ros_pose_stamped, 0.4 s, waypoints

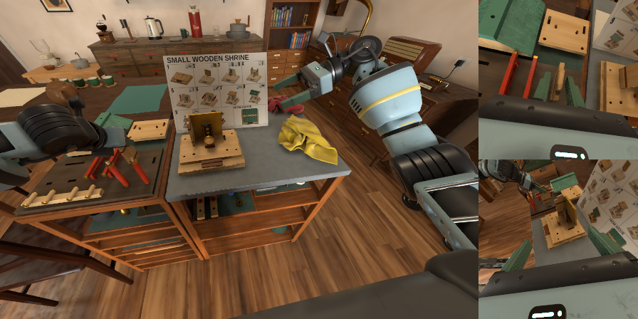R 657 -218 1027, 14 88 -45, 99 -16 -1, 110. L 661 278 907, 69 0 -73, 0 -100 0, 29. Base. Head -10 46. Camera 217 -14 1234, 68 -12 -72, -17 -98 0
right_pose: {position: {x: 0.6566, y: -0.2176, z: 1.0272}, orientation: {x: -0.649, y: -0.550, z: -0.397, w: 0.345}}
right_gripper: {position: 0.1100}
left_pose: {position: {x: 0.6607, y: 0.2776, z: 0.9067}, orientation: {x: 0.929, y: 0.000, z: 0.369, w: 0.001}}
left_gripper: {position: 0.0294}
base: {forward: 0.0000, left: 0.0000, turn_left: 0.000}
head: {pan: -0.175, tilt: 0.803}

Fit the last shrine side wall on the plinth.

right_pose: {position: {x: 0.6567, y: -0.2176, z: 1.0273}, orientation: {x: -0.649, y: -0.550, z: -0.397, w: 0.345}}
left_pose: {position: {x: 0.6609, y: 0.2776, z: 0.9072}, orientation: {x: 0.930, y: 0.000, z: 0.368, w: 0.001}}
left_gripper: {position: 0.0004}
base: {forward: 0.0001, left: 0.0000, turn_left: 0.000}
